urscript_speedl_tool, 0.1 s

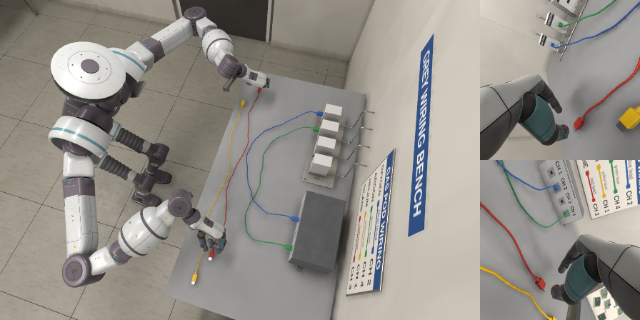R -140 1250 222, -8 83 -56, 98 -3 -18, 17, tips 22 32 153, 23 84 155, 9 54 93. L 74 1252 1044, 21 83 51, -95 5 31, 16, tips 22 -32 153, 23 -84 155, 8 -54 92. Base. Camera 1321, -2 90 44, 100 2 0

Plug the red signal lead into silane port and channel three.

speedl(in_tool([0.013, -0.010, 0.032, 0.00, 0.00, 0.14]), a=5) # right
rq_move(220) # right
set_thumb([0.000, 0.000, 0.000]) # right
set_index([0.000, 0.000, 0.000]) # right
set_middle([0.000, 0.000, 0.000]) # right
speedl(in_tool([0.016, 0.010, 0.039, -0.05, 0.06, -0.11]), a=5) # left
rq_move(219) # left
set_thumb([0.000, 0.000, 0.000]) # left
set_index([0.000, 0.000, 0.000]) # left
set_middle([0.000, 0.000, 0.000]) # left
set_base([0.000, 0.000, 0.00])
